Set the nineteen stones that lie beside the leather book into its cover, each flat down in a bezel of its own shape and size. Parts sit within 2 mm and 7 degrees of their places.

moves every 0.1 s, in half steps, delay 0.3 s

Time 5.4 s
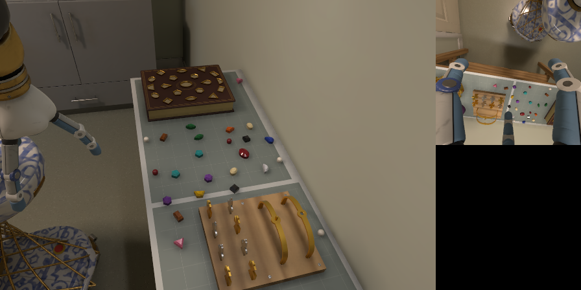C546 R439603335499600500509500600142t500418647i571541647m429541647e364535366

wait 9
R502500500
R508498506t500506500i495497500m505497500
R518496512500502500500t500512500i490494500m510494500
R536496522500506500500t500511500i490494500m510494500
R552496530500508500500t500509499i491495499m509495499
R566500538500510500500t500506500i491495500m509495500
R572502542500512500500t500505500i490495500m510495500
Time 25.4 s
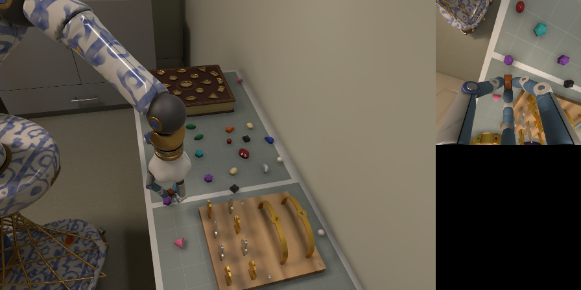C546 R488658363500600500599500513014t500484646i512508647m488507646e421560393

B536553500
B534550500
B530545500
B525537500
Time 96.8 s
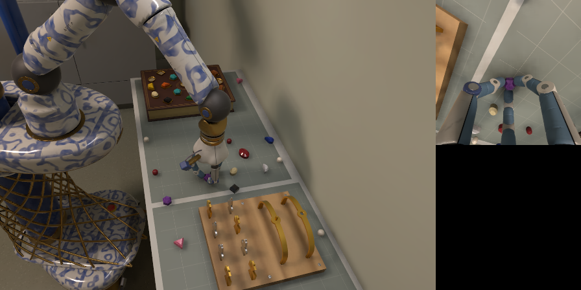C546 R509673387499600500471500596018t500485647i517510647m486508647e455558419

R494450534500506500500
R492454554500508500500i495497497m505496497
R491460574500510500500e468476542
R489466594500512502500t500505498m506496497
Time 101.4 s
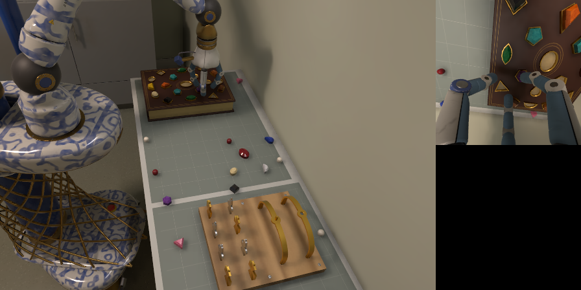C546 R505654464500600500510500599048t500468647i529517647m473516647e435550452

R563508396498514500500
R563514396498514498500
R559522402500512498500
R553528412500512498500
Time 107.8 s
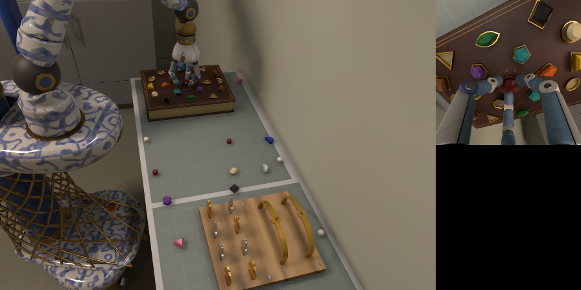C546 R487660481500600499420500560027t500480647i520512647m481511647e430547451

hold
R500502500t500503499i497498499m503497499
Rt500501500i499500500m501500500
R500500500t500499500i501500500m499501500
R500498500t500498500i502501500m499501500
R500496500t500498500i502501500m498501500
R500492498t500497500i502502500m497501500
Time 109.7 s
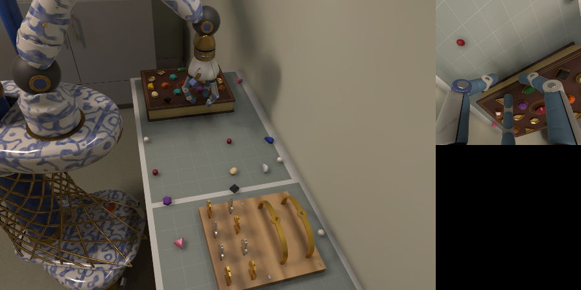C546 R503653446500600500433500574042t500471646i525515647m475514646e434546440

R553512390498516498500
R551516392498516498500
R547520400500516498500
R541526412500516498500e548540470
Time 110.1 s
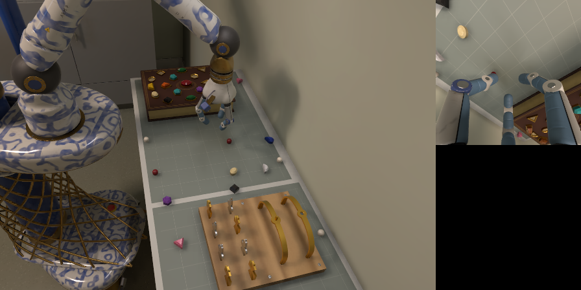C546 R515655422499600500443499582042t500471646i525515647m475514646e444550433

R534532428498514498500
R526536446498510498500
R518536466500506498500
R510534482500504500500
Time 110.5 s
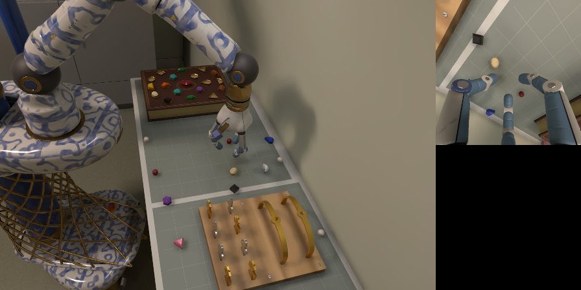C546 R524660401499600500453499588042t500471646i525515647m475514646e455558425

R504524492
R500514498
hold
hold
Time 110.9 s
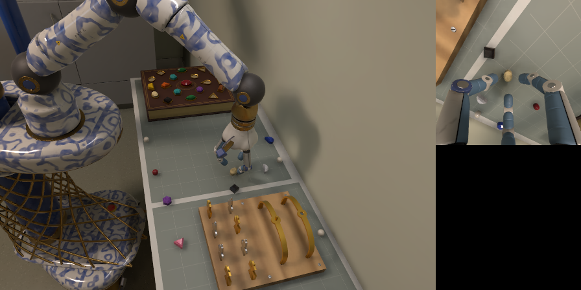C546 R527667395498600500457499590042t500471646i525515647m475514646e461565421

hold
hold
R500510500t500503500i497498500m502499500
R500522500t500505500i495497500m504498500
R500526500
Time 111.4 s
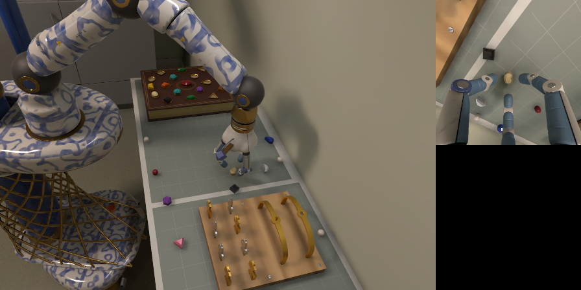C546 R527668395499600500457500590042t500471646i525515647m475514646e462566421

R500520500t500505500i495497500m504498500
R498510500t500505500i495497500m504498500
Rt500505500i495497500m504498500
R500500500t500505500i495497500m504498500
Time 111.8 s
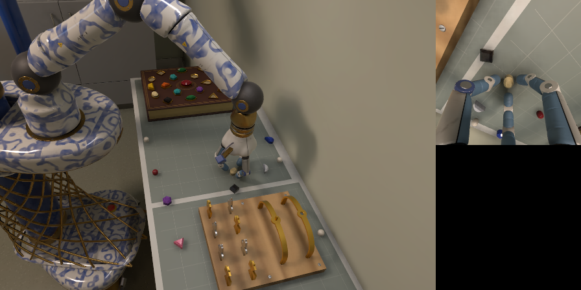C546 R528673395499600500457500590033t500476646i521512647m478513646e463567421

Rt500505500i495497500m504498500
Rt500505500i495497500m504498500
Rt500499500i500499499m504497500
Rt500502499i497497498m501499499
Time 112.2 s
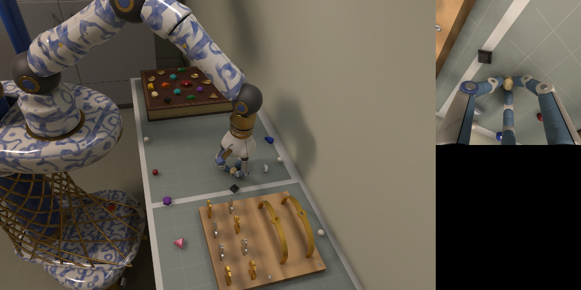C546 R527673395499600500457500590021t500482647i515509647m483510646e464568421

Rt500505497i493495496m505497497
R500496500m504498498
R498480502m504498498
R496464504
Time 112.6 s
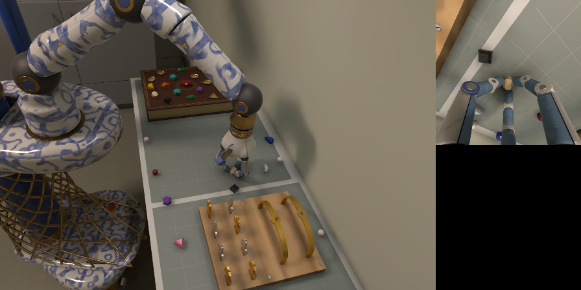C546 R527673395499600500457500590019t500482647i515508647m485509647e464568421

R488454514500498500500
R478450528500496500500
R462452546500494500500e456456530
R450456562500492500500e446450536
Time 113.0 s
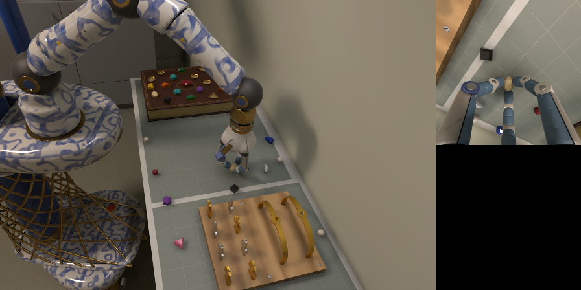C546 R527668395499600500457500590018t500483646i514508647m485509646e462566421

R439464580500492502500e438448536
R429472592500492502500t500505498i493495497m505497498e432450534
R423480599500490502500t500506498i492495496m506496497e428454532
R419486603500490502500e430460528
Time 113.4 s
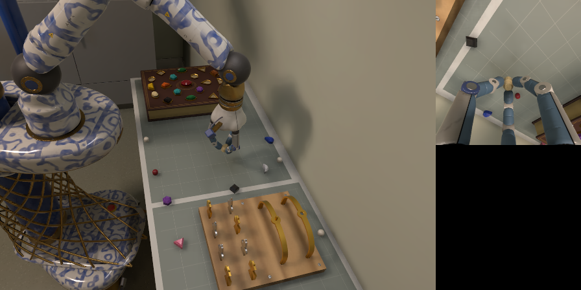C546 R518658406500600500453501588018t500483646i514509647m485509646e452556427

R419492603500490502500i492494496e432466522
R419494603502490502500e436472518
R419498603502490502500
R419500605500490502500
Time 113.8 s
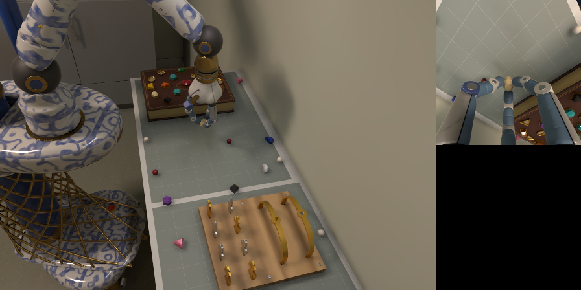C546 R502655428500600499447501585017t500483647i513509647m485509646e437546433

R419500605500490502500
R419500603500490502500
R419500603502492502500
R421500603502492502500
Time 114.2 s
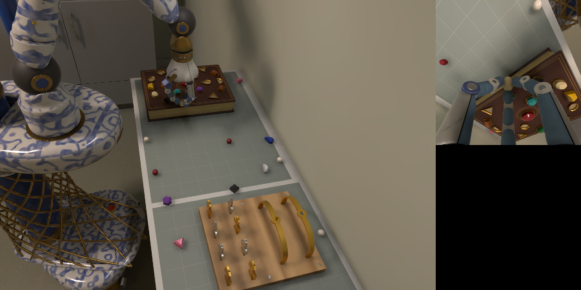C546 R485654450501600499441501581017t500483647i513508647m485509646e424540437

R423502599502490502500
R427504595500490502500
R441508574500494502500
R460512550502496502500
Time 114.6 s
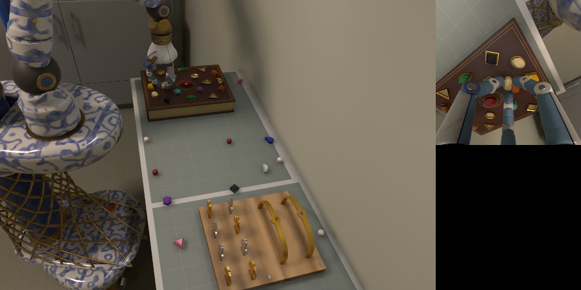C546 R468654471501600499435501576017t500483647i513508647m485509646e415538439

R480514526
R494512510t500505498i495495497m503498498
hold
R500502498
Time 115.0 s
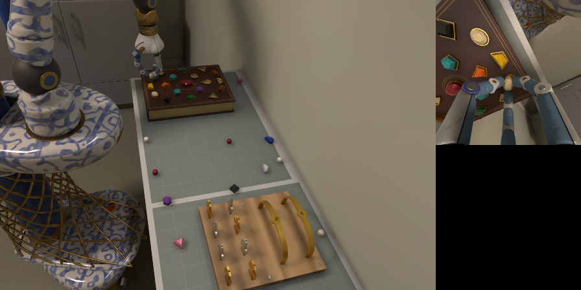C546 R457656485500600499432501573017t500483647i513508647m485509646e413539443

hold
hold
hold
R500504500
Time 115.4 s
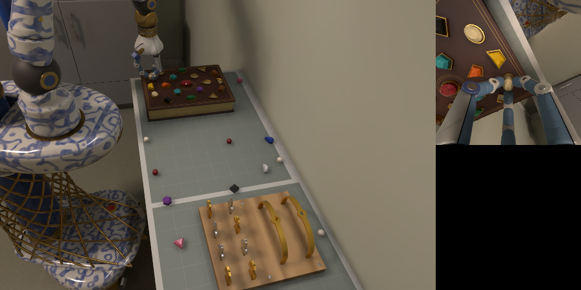C546 R456658486500600500432500573018t500483647i514508647m485509646e414539444

R500506500500502500500
R500508500
R500508500500502500500
R500508500
R500506500
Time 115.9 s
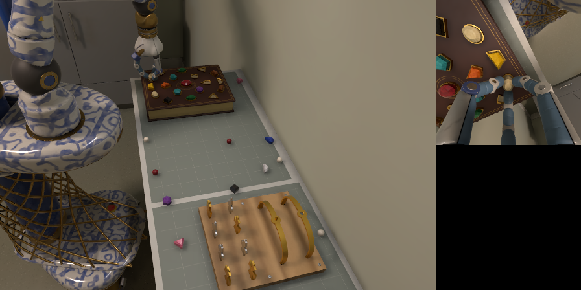C546 R456659486500600500433500574018t500483647i514508647m485509646e414540445

R500504500
hold
Rt500506498i494495497m504497499
Ri493495497
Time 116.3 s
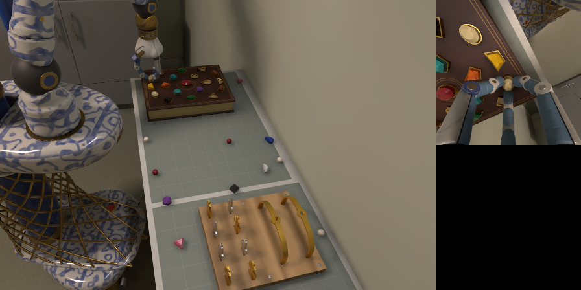C546 R456660486500600500433500574018t500483647i514508647m485509646e415540446

Rt500507497i493494497m505496498
hold
Rt500505497i495496497m504497498
R500504500t500502499i498498499m501499499
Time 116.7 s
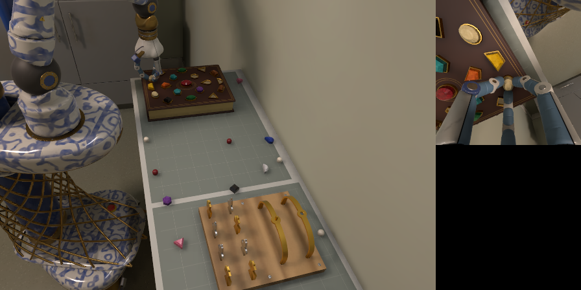C546 R456660486500600500433500574018t500483647i514508647m485509646e415540446

Rt500499500i501500500m499500500
R500502500t500499500i501501500m499501500
R500500500t500498500i502501500m498501500
R500496500t500497500i502501500m498502500
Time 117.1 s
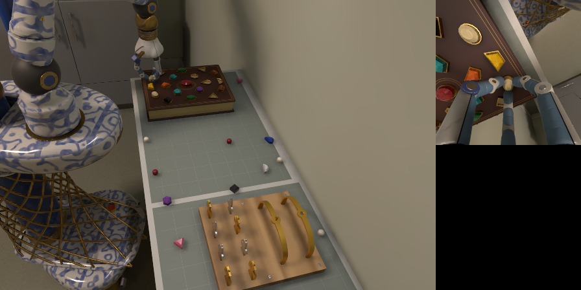C546 R456660486500600500433500574018t500483647i514508647m485509646e415540446

R502492498t500494500i506503500m495503500
R506482496t500493500i507504500m494503500
R514474488t500495500m496502500
R536474466500504500500
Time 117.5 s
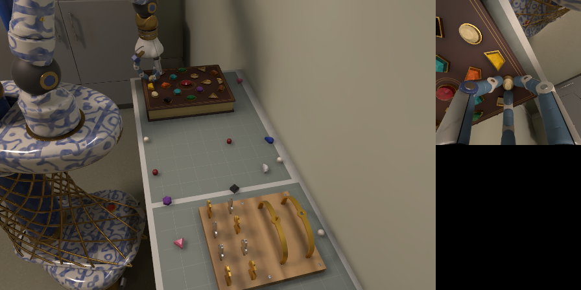C546 R456660486500600500433500574023t500480647i516510647m482510646e415540446

R562480444500508500500
R582486427500512500500
R589492419500512500500
R593494415498512498500e534510500
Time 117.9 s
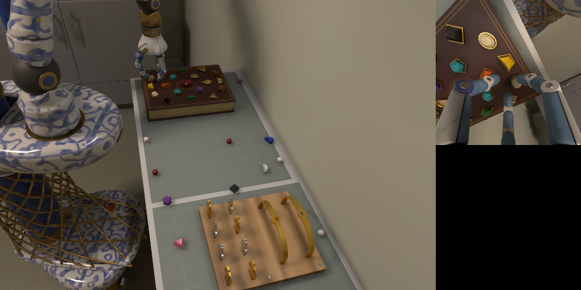C546 R462655481500600500435500576036t500474647i522513647m478513646e414539442

R593498413498512498500e540514504
R593500413498512498500
R595500413500512500500
R595500413500512498500
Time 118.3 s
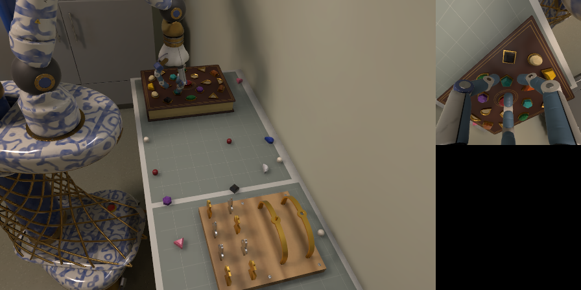C546 R481653464499600500442500581036t500474647i523513647m478513646e420540440

R593502415498514498500
R593504415498514498500
R595506413500512498500
R593508413500508498500
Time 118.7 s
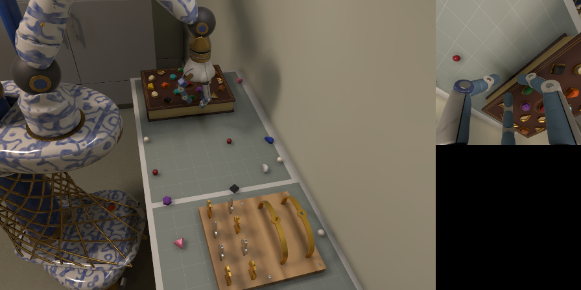C546 R501653445499600500449499586036t500474647i523513647m478513646e432545439

R593508415e572552480
R593512415498502498500
R593516417
R589520419
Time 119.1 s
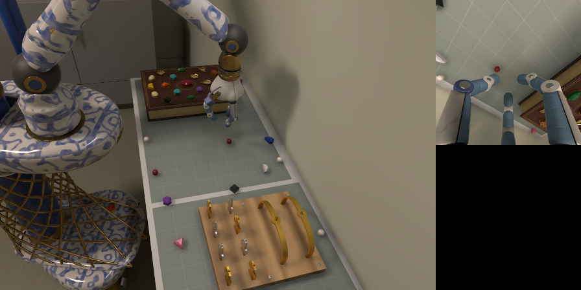C546 R521655426498600500456499590036t500474647i523513647m478513646e448553435

R583524425
R572530436500500496500
R560534448
R540536466
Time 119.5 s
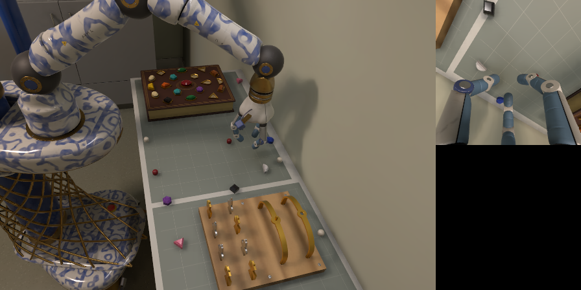C546 R540658409498600499456500590036t500474647i523513647m478513646e464568427

R524534484
R510524494
R504512500
R500506502
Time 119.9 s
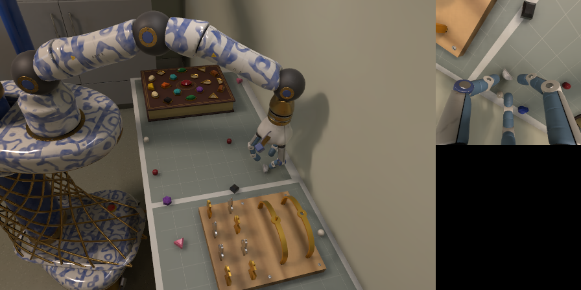C546 R551666398499600500456500590036t500474647i523513647m478513646e474585418

R500502502
hold
hold
hold
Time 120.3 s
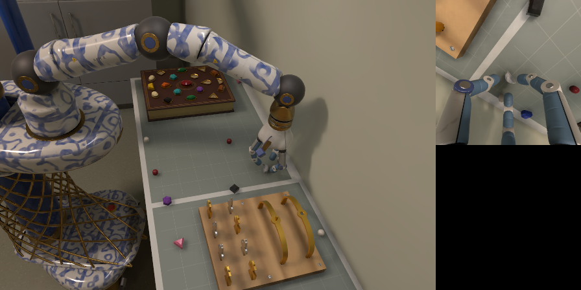C546 R552668398500600499457500590036t500474647i523513647m478513646e475588417

R500510500500502500500t500503500i497498500m502499501
R500522498500504500500t500505500i495497500m503498501
R500526498t500505500m504498500
R500520500500502500500t500505500i495497500m505497500
R500510500t500505500i495497500m505497500
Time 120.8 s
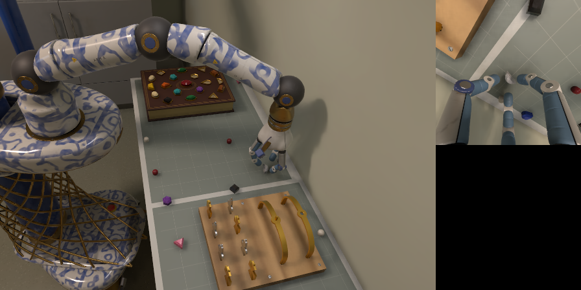C546 R552670398500600499457500590034t500475647i521513647m478512647e475588417

R500504500t500505500i495497500m505497500
Rt500505500i495497500m505497500
Rt500505500i495497500m505497500
Rt500505500i495497500m505497500
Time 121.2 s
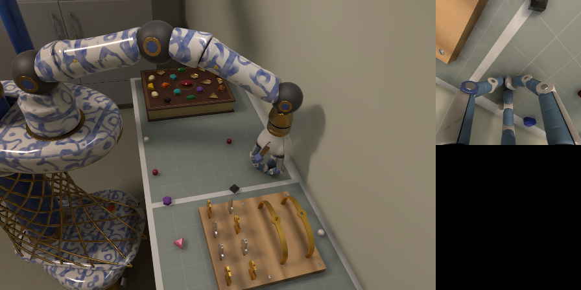C546 R552673398499600499459500591021t500482647i516509647m484509647e476590417

Rt500502499i497498498m503499498
Rt500505497i492495495m507496495
Rm508496495
R500496500
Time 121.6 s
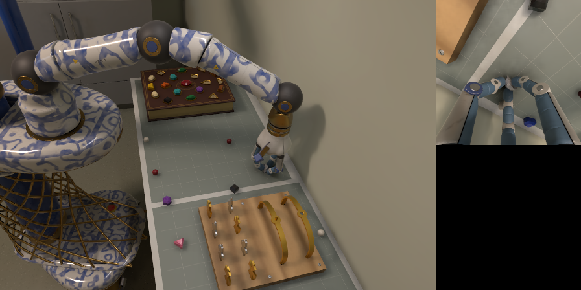C546 R552673398500600499459500591013t500486648i512507648m487507648e476590417

R500482500m507497497
R498466504
R494454514500498500500
R490450528500494500500
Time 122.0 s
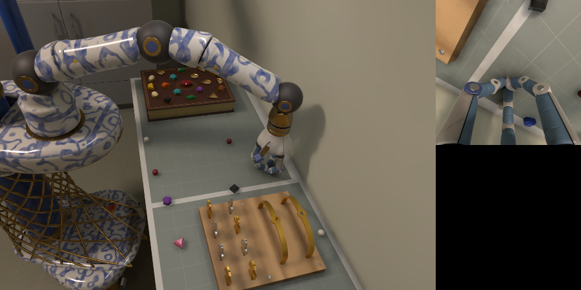C546 R552673398499600499459500591012t500486647i512507647m488506646e476590417

R482452546500492500500e480456534
R474454562500492500500
R467460582500490502500
R463466596500488502500
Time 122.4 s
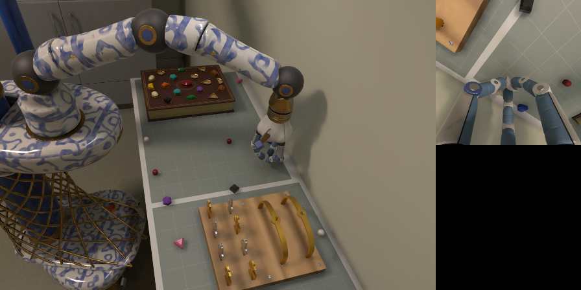C546 R550663402500600499456501590012t500486647i512507647m488506646e473584419

R459472610500488502500
R455478618500488500500
R453484620500488500500
R455488620500488502500e462474556
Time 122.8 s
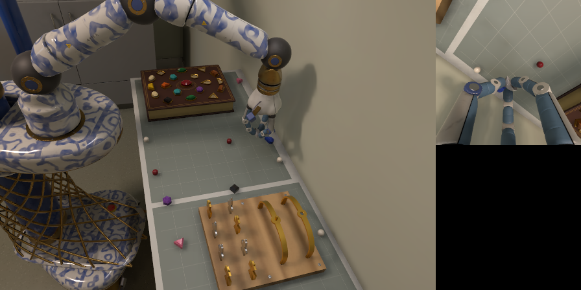C546 R543655421500600499449501586012t500486647i512507647m488506646e466572429

R455494620500490502500e466482556
R453496622500492502500e466486552
R453498620e468490548
R455500620e472498548
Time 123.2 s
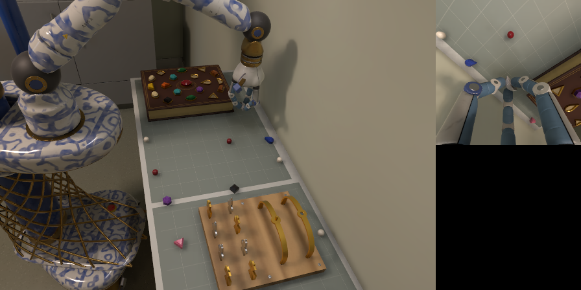C546 R534652447500600499442501581012t500486647i512507647m488506646e457564441

R455506618e474502548
R457510610e478508544
R469516582502500500500e486510534
R478522554
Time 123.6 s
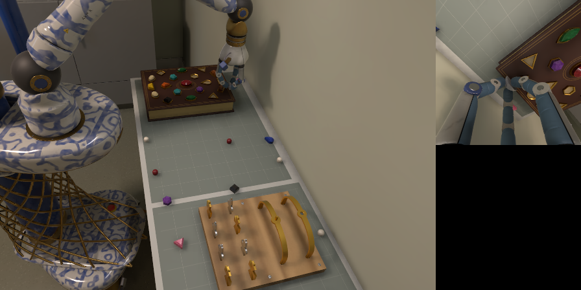C546 R524652473500600498440501580012t500486647i512507647m488506646e450562452

R490520526
R496514508
R500506500
Rt500505497m507498497
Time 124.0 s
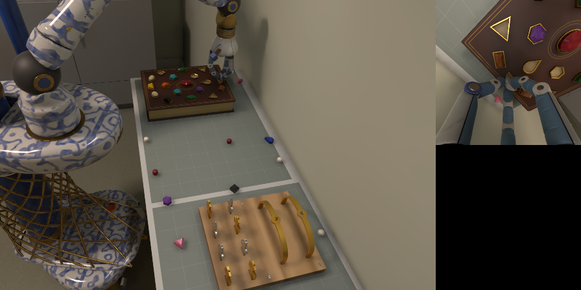C546 R518656489500600499440501580012t500486647i512507647m488506646e447564460

hold
hold
R500500500
R500504500500498500500
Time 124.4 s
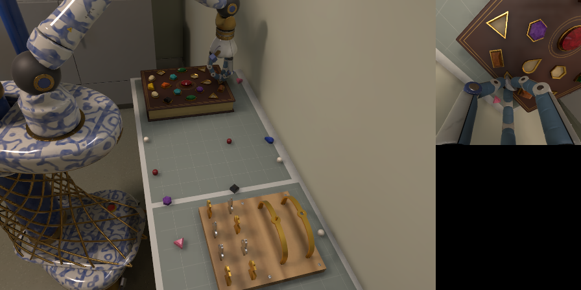C546 R518658489500600499440501580012t500486646i512507647m488507646e447564461

R500508500
R500510498500498500500
R500508498
R500506500
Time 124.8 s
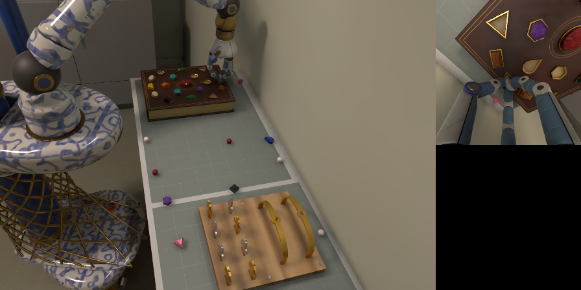C546 R518658489500600499439501579012t500486646i512507647m488507646e448564461

R500506500
R500504500
hold
R500502500
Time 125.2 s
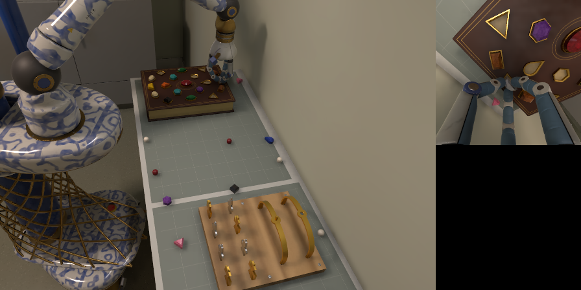C546 R518660489500600499439501579012t500486646i512507647m488507646e448565461

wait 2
Rt500503499i494496497m505498498
R502504500t500501500i498499499m502499500
R500502500t500499500i501500500m499500500
R500500500i501501500m499501500
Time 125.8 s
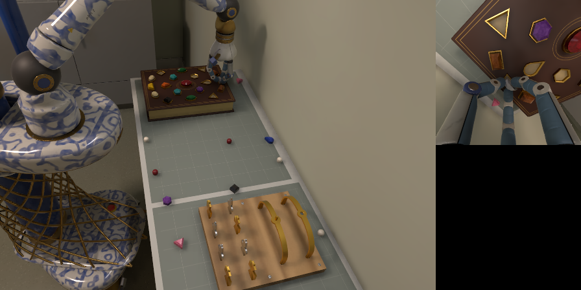C546 R518660489500600499439500579012t500486646i512507647m488507646e448565461

R500496500t500498500i502501500m498501500
R500492498t500498500i502501500m498502500
R500482492t500494500i506504500m495503500
R502476480500502500500t500489500i510506500m490506500
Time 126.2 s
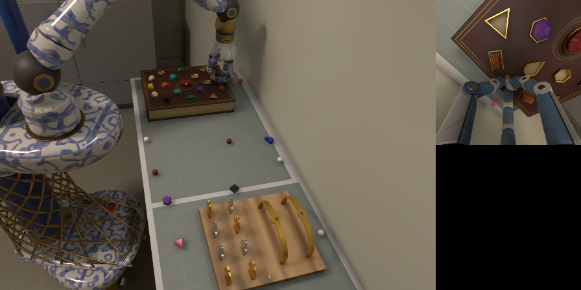C546 R518660489500600499439500579015t500485646i514508647m487507647e448565461

R506478450500508500500t500489500i510506500m490506500
R507486416500512500500
R509494390500518500500
R511498376500520500500e502478458
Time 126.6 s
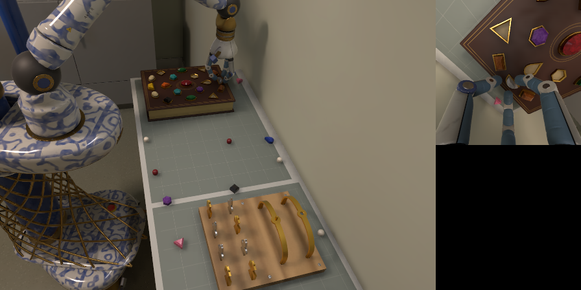C546 R518657486500600499440501580031t500476646i521512647m480511647e448564460

R513500372500522500500e506484458
R513500370500522502500e510488456
R513502370500522502500e514494456
R511504370498522500500
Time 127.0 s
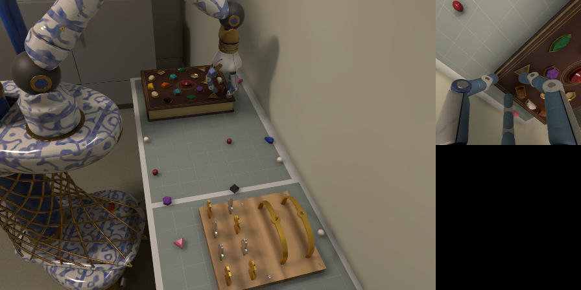C546 R520656462500600500451500587042t500471646i526515647m475514647e447558451

R511504370498522500500
R513504372498522500500
R513508372500520500500
R511510372500520500500
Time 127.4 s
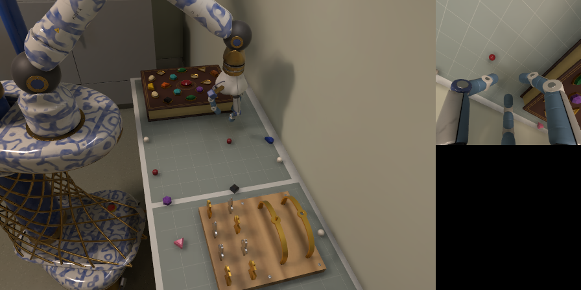C546 R522656434500600500466500594042t500471646i526515647m475514647e450556441

R511512370498522500500e530524454
R513516374498522500500e532530454
R511524384500520498500e532534450
R509530394500518498500
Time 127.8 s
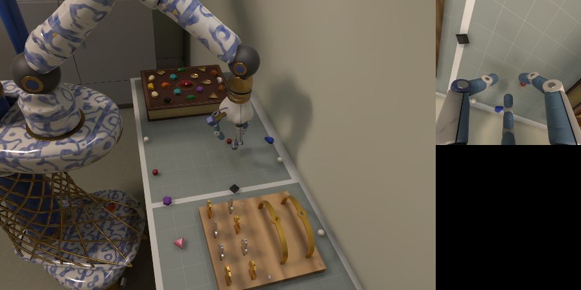C546 R525658406499600500481499598042t500471646i526515647m475514647e455558429

R507532424498514498500
R506530456498508500500
R502524482
R500516494
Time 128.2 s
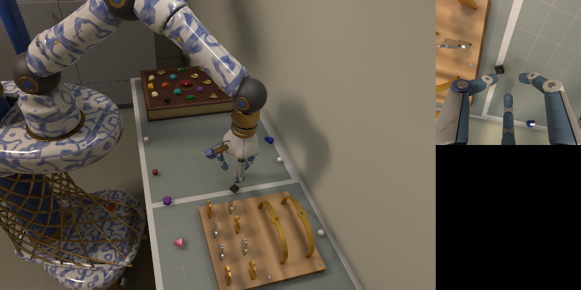C546 R527663382499600500495499600042t500471646i526515647m475514647e462566419

hold
R500502500
hold
hold
